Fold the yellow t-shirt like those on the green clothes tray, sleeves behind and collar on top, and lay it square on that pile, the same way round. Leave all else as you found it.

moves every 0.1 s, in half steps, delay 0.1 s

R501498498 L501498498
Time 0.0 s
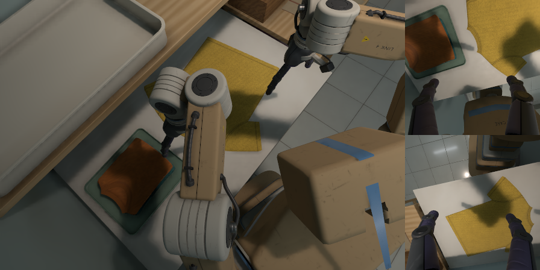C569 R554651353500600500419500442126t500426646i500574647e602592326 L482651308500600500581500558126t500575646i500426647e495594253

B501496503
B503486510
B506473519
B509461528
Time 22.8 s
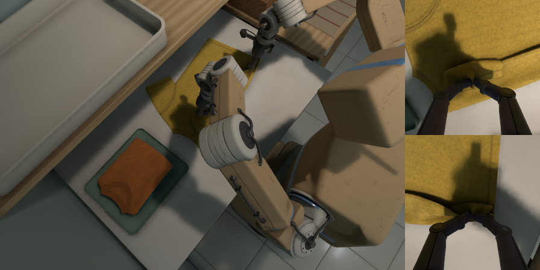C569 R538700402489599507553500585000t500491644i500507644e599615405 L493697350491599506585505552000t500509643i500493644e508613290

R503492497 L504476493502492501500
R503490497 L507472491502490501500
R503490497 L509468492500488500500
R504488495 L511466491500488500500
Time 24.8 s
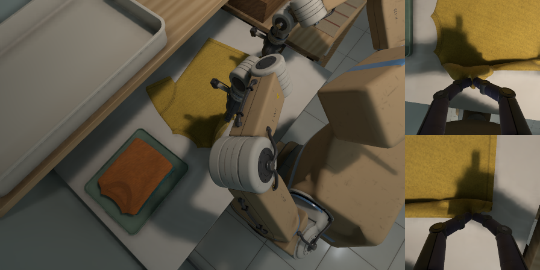C569 R545694397486599508553501585000t500491644i500507644e607610405 L514677338489599508545498589000t500508643i500493644e513601277

R506496493502500501500 L517502492501492498500
R505498495 L512502493501494498500
L508500494
hold
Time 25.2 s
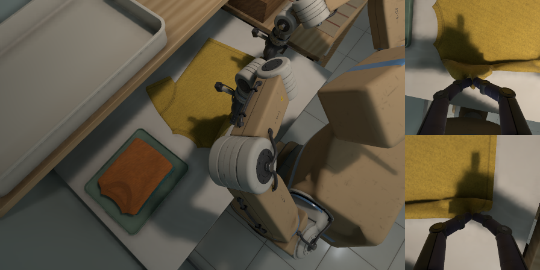C569 R546694396486599509553500585000t500491644i500507644e607610405 L517678337489599507541498591000t500508643i500493644e513601277

hold
L501498498502500501500
hold
hold
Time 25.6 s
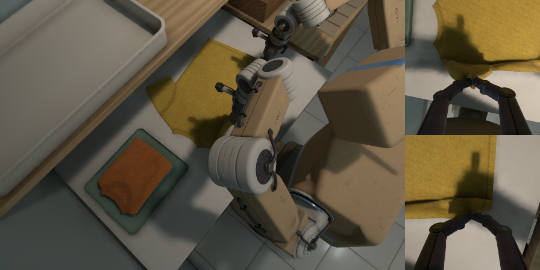C569 R546694396486599509553500585000t500491644i500507644e608610405 L517678337489599508541497591000t500508643i500493644e512601277

hold
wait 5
R499498498 L494496500500502500500
R496498499 L489496503500504500500
R494498500 L484496506498508501500
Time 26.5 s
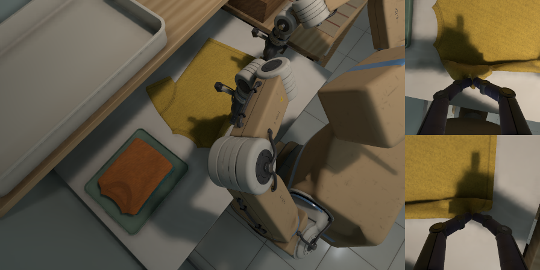C569 R546694396486599509553500585000t500491644i500507644e607610405 L516678337489599508542497591000t500508643i500493644e512601277

R493496502 L479496507498510501500
R493496504 L476496510499512502500
R491498504 L472498511500512500500
R491500504499500498500 L470500510498514499500
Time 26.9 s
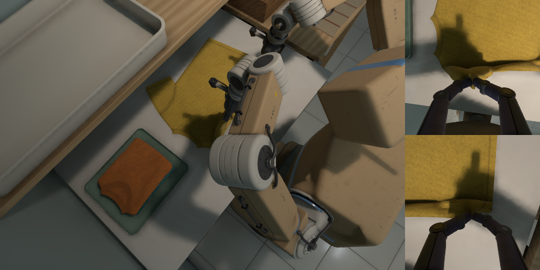C569 R544694398486599509553500585000t500491644i500507644e606610405 L510678340489599507549499587000t500508643i500493644e513601278

R489500503 L470504510498516501500
R489500503 L470506510499516502500
R491500504 L470508510499516502500
R491500504 L471512508498518501500
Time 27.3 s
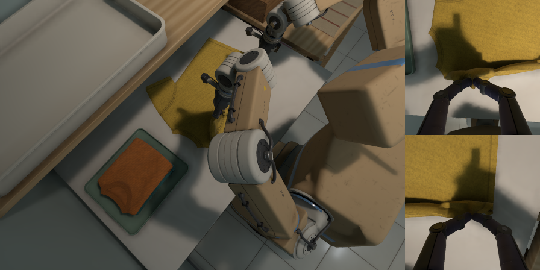C569 R541694399487599508553500585000t500491644i500507644e603611404 L504679342490599507559501580000t500508643i500493644e512603281

R491502504500500500500 L471514508498518501500
R491502502 L473516507498518501500
R491502502501500498500 L474518505498518501500
R493504502 L476520506500518500500
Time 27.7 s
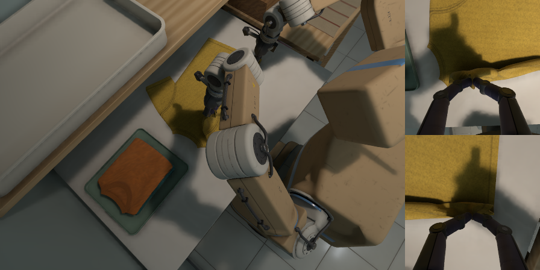C569 R539695400488599508553500585000t500491644i500507644e601612403 L497683344490599506570503571000t500508643i500493644e511605284

R493504502498500499500 L478522504500516500500
R493504502 L480524503498516501500
R495502503 L485522502498516501500
R496502501 L487522501499514502500
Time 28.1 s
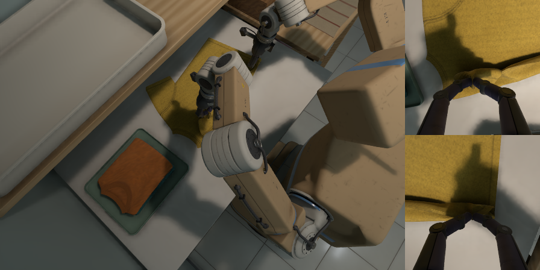C569 R537697401488599507553500585000t500491644i500507644e599613403 L493689346491599505578504562000t500508643i500493644e509608286

R496504499501500498500 L490520499500514500500
R498504499 L492518500500512500500
R498502499 L492518500500510500500
L494514498498508501500
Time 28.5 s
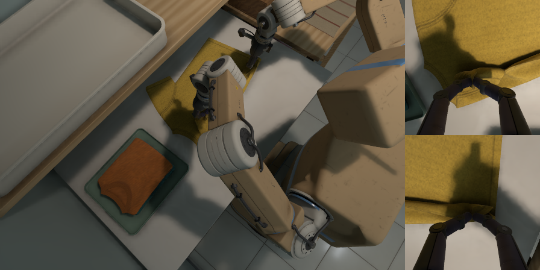C569 R536698401489599507553500585000t500491644i500507644e598614403 L490694346491599506584504555000t500508643i500493644e507610286

R501500498 L497508497498506501500
R501500498 L501504498500504500500
hold
hold
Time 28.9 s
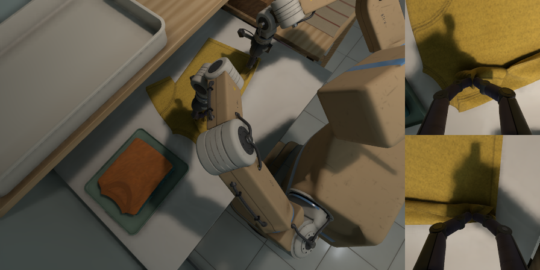C569 R536698401489599507553500585000t500491644i500507644e598614403 L490695346491599505585505552000t500508643i500493644e507611287

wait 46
Rt500510496i500485493 Lt500476485i500535474
Rt500499499i500498498 Lt500491495i500517490
Rt500488502i500512502 Lt500510502i500491501
Rt500484502i500518503 Lt500517503i500482503
Rt500485502i500519503 Lt500519503i500478503
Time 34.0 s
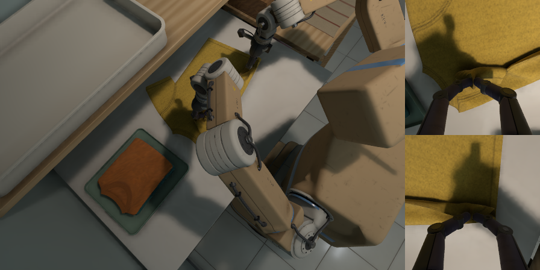C569 R536698401489599507553500585016t500482645i500515645e598614403 L490695346491599505585505552010t500515644i500489644e507611287

Rt500492501i500511502 Lt500512502i500484503
Ri500504500 Lt500504500i500494501
Lt500499500
Li500501500
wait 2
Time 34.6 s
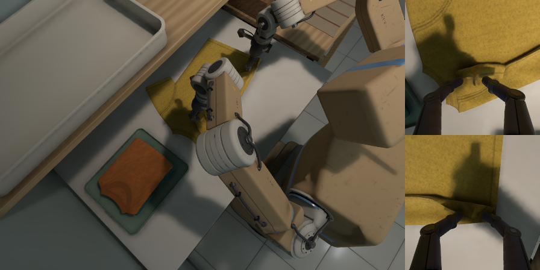C569 R536698401489599507553500585035t500474646i500525647e598614403 L490695346491599505585505552035t500526646i500475647e507611287

hold
R504498499498500499500 L510498493t500503500i500498500
R509498498 L520500489
R511496499 L524500488
R510496501 L522500488
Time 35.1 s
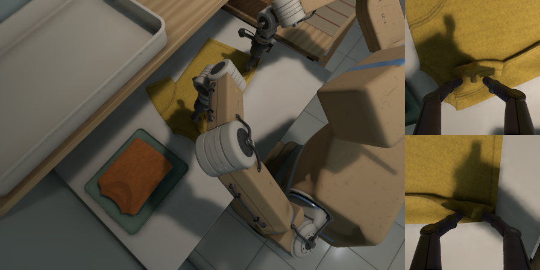C569 R537698401489599506553501585035t500474646i500525647e599614404 L493696345491599505585505552039t500528646i500473647e506610286

R506498500 L516506488i500499500
R504500499 L510512488
R504502499 L507514490
R506502500 L507512491
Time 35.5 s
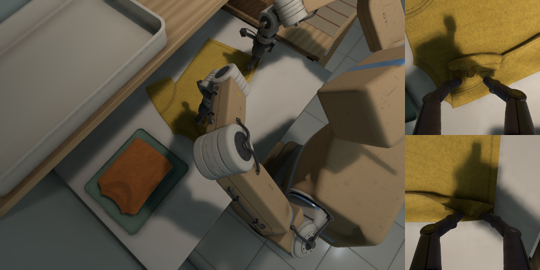C569 R538699402489599506553501585035t500474646i500525647e599614405 L495698343491599505585505552040t500528646i500472647e505610284

R501502502 L501510498501500502500
R497500503501500502500 L496508505
R495500505503500505500 L495504509503500505500
R495500505505500505500 L493498510505500505500
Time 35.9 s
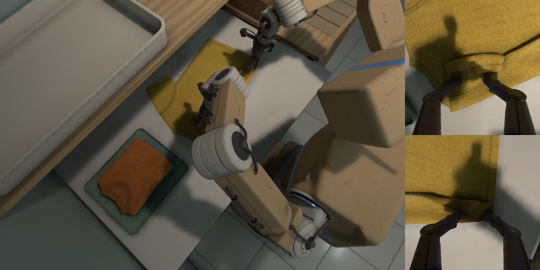C569 R538699403488599507553501585035t500474646i500525647e600615405 L495700344489599506585506552040t500528646i500472647e505611285

R493498504 L495496511503500505500
R493498504503502505500 L493498510503500505500
R492498506503502505500 L493498510503500505500
R493498504503500505500 L495498511505500505500
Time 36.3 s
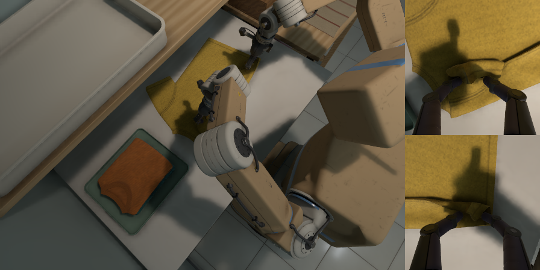C569 R536700404485598509553500585035t500474646i500525647e600615406 L493700347485599508585508552040t500528646i500472647e505612287

R493498504503500505500 L495498511505500505500
R493498504505500505500 L493498510503500505500
R493498504505500505500 L493498510503500505500
R493498504503500505500 L493498509503500505500
